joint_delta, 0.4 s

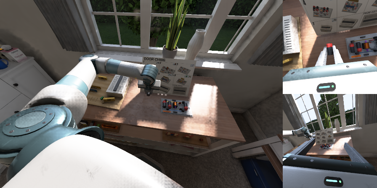R joints -36 25 76 131 -50 77 -26, 280 -445 314, 77 63 -7, 56 -73 -38, 128. L joints 73 44 -83 130 -124 99 101, 545 218 131, 35 13 -93, 34 -94 -1, 24. Torso joints 690. Base. Head 30 50. Camera 120 38 651, 56 32 -76, 49 -87 0

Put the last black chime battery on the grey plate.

R500499500499500501499500 L491331487376472522543476 B500500500 E500500
